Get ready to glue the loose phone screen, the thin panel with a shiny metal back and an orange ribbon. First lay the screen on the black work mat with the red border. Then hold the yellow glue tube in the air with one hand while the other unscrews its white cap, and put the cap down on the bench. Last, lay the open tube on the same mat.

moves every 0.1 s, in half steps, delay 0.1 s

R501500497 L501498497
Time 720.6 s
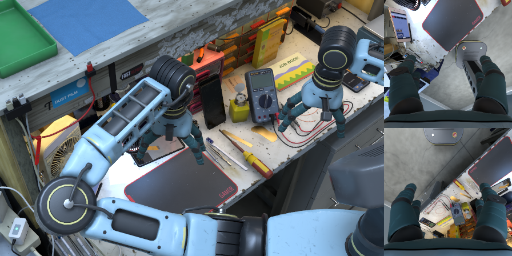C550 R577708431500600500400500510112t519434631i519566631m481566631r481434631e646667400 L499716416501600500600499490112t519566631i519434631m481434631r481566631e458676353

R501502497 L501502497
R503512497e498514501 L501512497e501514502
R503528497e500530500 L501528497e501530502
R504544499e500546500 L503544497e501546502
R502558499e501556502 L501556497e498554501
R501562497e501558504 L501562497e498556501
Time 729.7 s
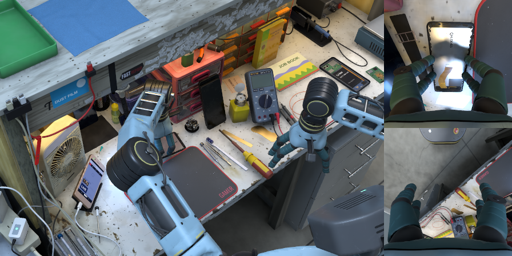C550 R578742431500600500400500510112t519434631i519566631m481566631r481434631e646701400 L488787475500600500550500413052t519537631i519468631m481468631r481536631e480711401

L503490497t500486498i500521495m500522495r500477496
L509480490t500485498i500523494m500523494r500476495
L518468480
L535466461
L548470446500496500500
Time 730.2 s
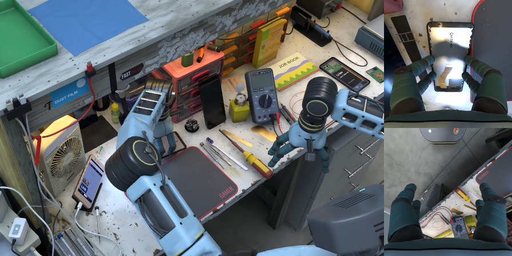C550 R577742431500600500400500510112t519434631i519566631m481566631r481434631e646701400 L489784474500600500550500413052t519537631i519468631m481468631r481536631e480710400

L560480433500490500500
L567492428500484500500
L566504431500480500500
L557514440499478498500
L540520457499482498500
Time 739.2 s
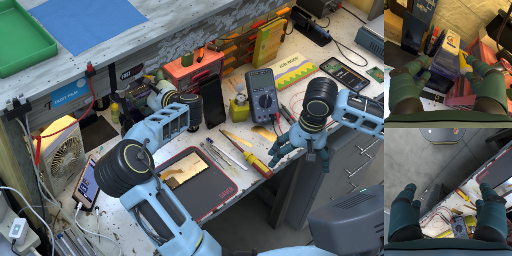C550 R578742431500600500400500510112t519434631i519566631m481566631r481434631e646701400 L479747493444541572555452569064t519538631i519458632m481457632r481543632e477698389

L525500493545480460500t500488500i500511500m500511500r500489500
L523504500546480457500t500493500i500512500m500512500r500488500
L522508509547480455500t500494500i500512500m500512500r500487500
L523514515546482453500t500497499i500504499m500504499r500496499
L524518519545484453500t500490498i500510497m500511497r500490497
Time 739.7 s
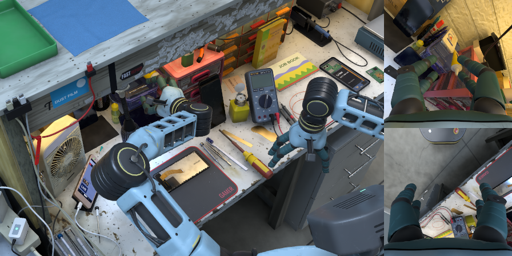C550 R577742431500600500400500510112t519434631i519566631m481566631r481434631e646701400 L485748492445534576526420554034t519524631i519474632m481473632r481527632e475702390

L523518521543484456500t500497499i500506498m500506498r500494498
L522518519540486459500t500493498i500514496m500514496r500486496
L518514515532488467500t500504501i500499501m500499501r500501501e515510524
L512508510525492476500e515502518
L508502505514496486500e512496510
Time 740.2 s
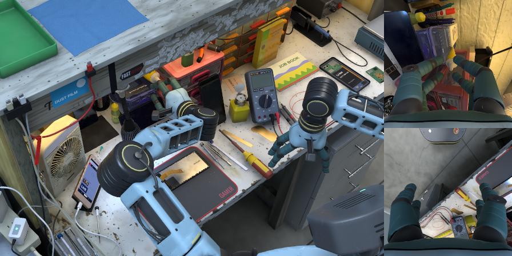C550 R577742431500600500400500510112t519434631i519566631m481566631r481434631e646701400 L489752496445528579492404528015t519517629i519485629m481485629r481515629e477707395

Lr500503501
hold
L501498497
hold
hold
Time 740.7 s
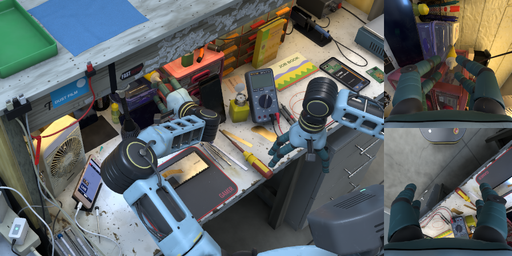C550 R577742431500600500400500510112t519434631i519566631m481566631r481434631e646701400 L490752497446526580485404522025t519521631i519480631m481479631r481521631e478707397

L497498503503498501500
L492500512
L485500523503496503500
L480500531504494505500
L480498531506494504500
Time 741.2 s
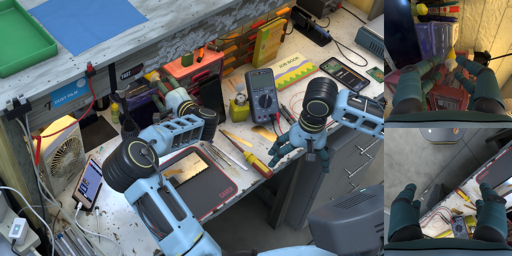C550 R577742431500600500400500510112t519434631i519566631m481566631r481434631e646701400 L488753499444525579486403521026t519521631i519479631m481479631r481521631e479707398

L480500527
L485498518503498501500
L489498511
hold
hold
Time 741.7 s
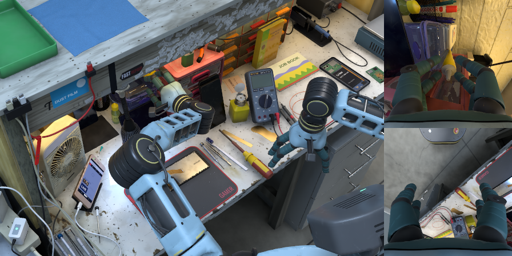C550 R577742431500600500400500510112t519434631i519566631m481566631r481434631e646701400 L484753505442522578487403518026t519521631i519479631m481479631r481521631e482709401

hold
Lt500495500i500504500m500505500r500496500
hold
Li500504500r500496500
Lt500495500i500504500m500505500r500496500
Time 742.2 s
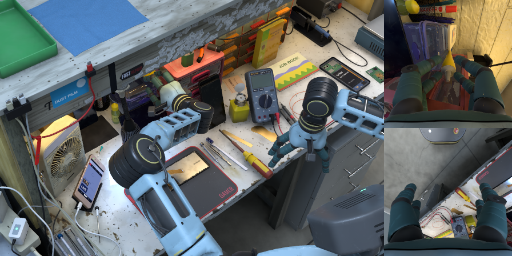C550 R577742431500600500400500510112t519434631i519566631m481566631r481434631e646701400 L484753505442522578487403518020t519518631i519482631m481482631r481519631e482709401

Lt500495500i500504500m500505500r500496500
Li500504500r500496500
Lt500495500i500504500m500500501r500495500
Lt500495500i500504500m500499500r500501500
Lt500495500i500504500
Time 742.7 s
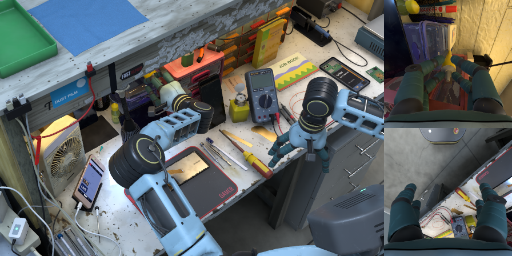C550 R577742431500600500400500510112t519434631i519566631m481566631r481434631e646701400 L484753505442522578487403518008t519512631i519487631m481486632r481515631e482709401

Lt500495500i500504500
Lt500496500i500504500
Li500504500
Lt500499500i500501500m500502500r500499500
Lt500496498i500506498m500507498r500493498
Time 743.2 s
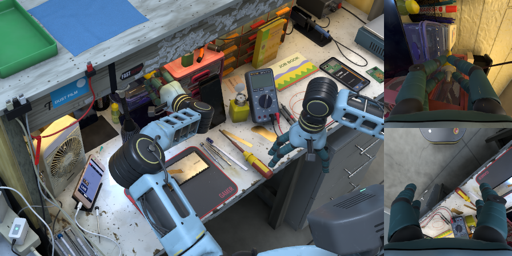C550 R577742431500600500400500510112t519434631i519566631m481566631r481434631e646701400 L484753505442522578487403518000t519505631i519491631m481485631r481516631e482709401

Li500505498
Lt500494497i500509496m500510496r500490497
Lt500497499i500505498m500505498r500495498
hold
Li500504498
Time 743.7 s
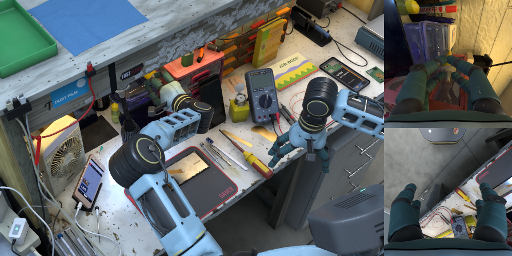C550 R577742431500600500400500510112t519434631i519566631m481566631r481434631e646701400 L484753505442522578487403518000t519505631i519492631m481487631r481514631e482709401

hold
L503496497
L506494493t500498499i500504498
L513488482
L521484471
